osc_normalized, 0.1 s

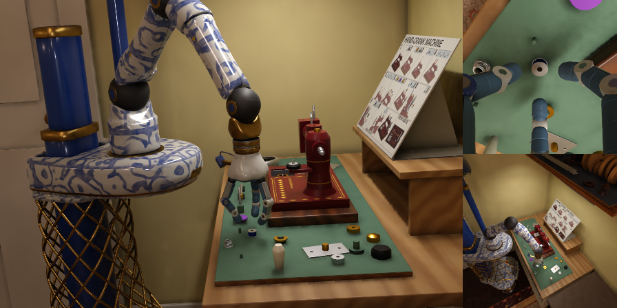R 487 -197 60, 0 0 -100, 79 61 1, 44, tips 0 -29 146, 26 15 147, -26 15 147. Base. Camera 952 -1275 482, -41 88 -23, 91 41 -7

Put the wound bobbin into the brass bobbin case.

[0.000, 0.000, 0.000, 0.000, 0.000, 0.000, 0.39, 0.000, 0.000, 0.000, 0.000, 0.000, 0.000, 0.000, 0.000, 0.000, 0.000, 0.000, 0.000]
